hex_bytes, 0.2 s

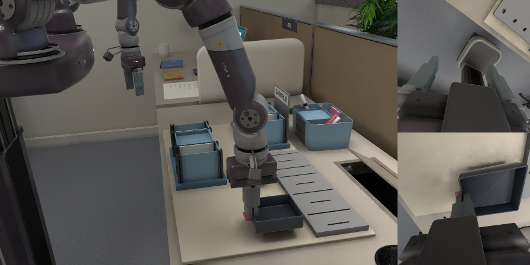R 88 465 667, 0 100 0, 99 0 13, 2. L -254 357 1299, -1 100 -1, 49 0 -87, 94. Base. Camera 534, -2 39 92, 100 5 0

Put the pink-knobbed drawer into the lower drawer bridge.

8CE7DB633800800800FF7800800800800800800000800800800
